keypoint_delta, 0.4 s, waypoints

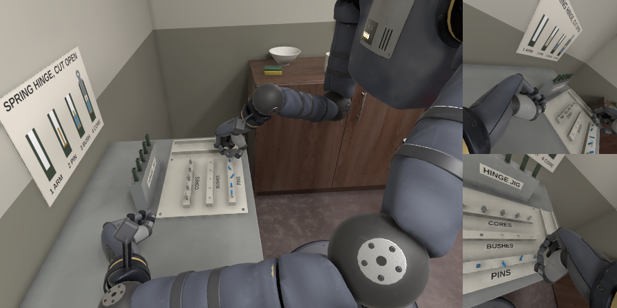R -20 476 653, 0 100 0, -84 0 54, 0, tips 17 39 106, 20 51 108, 7 44 68, -10 41 60, -22 41 54. L -185 431 395, 31 34 89, 94 0 -33, 0, tips 14 -39 123, 22 -48 125, 4 -49 125, -12 -51 122, -28 -53 110. Base. Camera 499, -2 58 81, 100 3 0

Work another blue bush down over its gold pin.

R500503499t501502500i500498499m500500500r500500500l500500500 L500500500t501497500i500498500m500500499r500500500l500500500 B500500500
